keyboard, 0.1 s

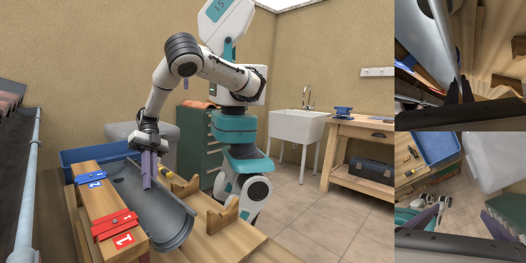R -73 16 1283, 0 100 0, -9 0 100, 128. L -134 287 505, 17 66 -74, 71 44 55, 9. Base. Camera 438, 0 24 97, 100 -1 0

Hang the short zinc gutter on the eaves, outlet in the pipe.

L> f2 z15
